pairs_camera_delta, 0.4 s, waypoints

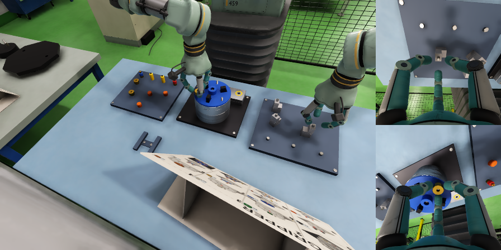R 34 -122 677, 10 60 80, -20 -77 60, 27, tips 0 -22 147, 18 11 147, -18 11 147. L 396 -17 601, 10 60 79, -98 18 -1, 31, tips 0 24 146, 21 -12 146, -20 -12 146. Base. Camera 590, -10 -60 -79

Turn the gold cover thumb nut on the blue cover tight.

R: position x=+0 y=+2 z=+2 rotation rx=+0.4 ry=+3.8 rz=+5.1 grip=-22 thumb thumb_x=+0 thumb_y=+17 thumb_z=-8 index index_x=-21 index_y=-12 index_z=-12 middle middle_x=+22 middle_y=-12 middle_z=-12 | L: position x=+0 y=+0 z=+0 grip=+1 thumb thumb_x=+0 thumb_y=+0 thumb_z=+0 index index_x=-1 index_y=+0 index_z=+0 middle middle_x=+0 middle_y=+0 middle_z=+0 | base forward=+0 left=+0 turn_left=+0.0
